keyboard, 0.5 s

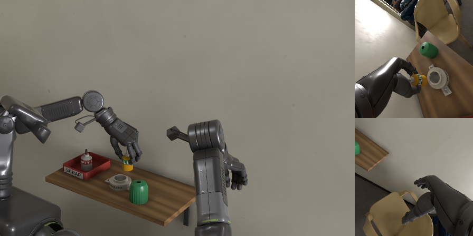R 129 733 1287, 0 100 0, 56 0 83, 96, tips 15 -12 123, 21 106 124, 4 106 125, -13 107 122, -28 104 102. L -132 872 1739, 16 95 26, -85 0 53, 30, tips 15 -23 124, 24 -68 126, 7 -68 125, -10 -41 58, -21 -41 53. Base. Camera 962, 1 38 92, 100 -4 0

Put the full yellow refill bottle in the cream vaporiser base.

L> a17 f14 s19 x15 ring -1 -2 -2 little 0 -1 -2
